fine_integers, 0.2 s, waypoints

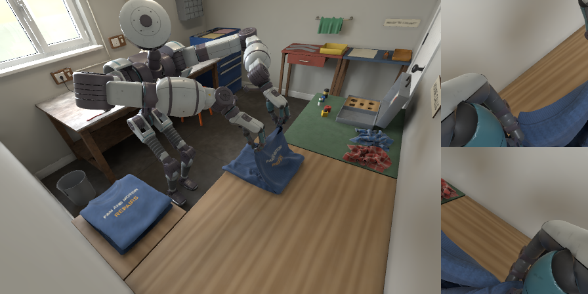R 854 -99 216, 17 1 -99, 98 6 17, 0, tips 22 49 152, 29 69 154, 5 68 153. L 853 123 216, 16 -3 -99, -97 18 -17, 0, tips 21 -54 151, 29 -67 153, 6 -70 153. Base. Camera 1195 -724 797, -51 58 -63, 79 60 -8
85387,-9871,21634,20736,22013,1896,0,2178,4877,15157,2925,6946,15386,548,6794,15323,85285,12303,21584,-19433,23270,-1997,0,2145,-5407,15100,2928,-6701,15348,560,-6954,15334,0,0,0

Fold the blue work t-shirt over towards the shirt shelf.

87112,-9924,21635,20725,21998,1939,0,2226,5784,14852,2938,6215,15136,564,6620,15250,86991,12386,21585,-19429,23245,-2041,0,2289,-6122,14847,2904,-6160,15148,609,-6747,15272,-1412,1,0
